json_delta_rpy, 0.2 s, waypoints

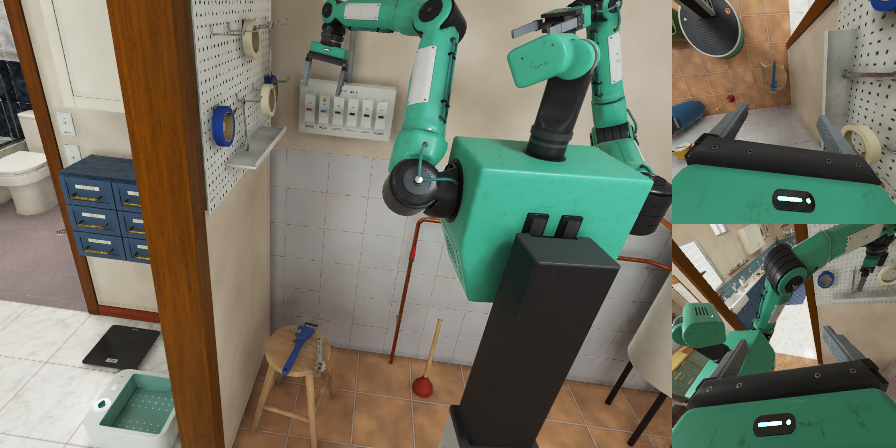R 387 -58 1794, -33 88 -34, 94 31 -13, 110. L 594 458 1585, -10 16 -98, 38 92 11, 102. Camera -734 441 1837, 87 -4 -48, -1 -100 8

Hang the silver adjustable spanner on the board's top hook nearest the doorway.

{"right": {"position": {"x": -0.2, "y": -0.3, "z": -0.1}}, "left": {"position": {"x": 30.9, "y": 3.1, "z": -45.9}, "rotation": {"roll": 2.9, "pitch": 1.4, "yaw": -4.5}, "grip": 0.88}}
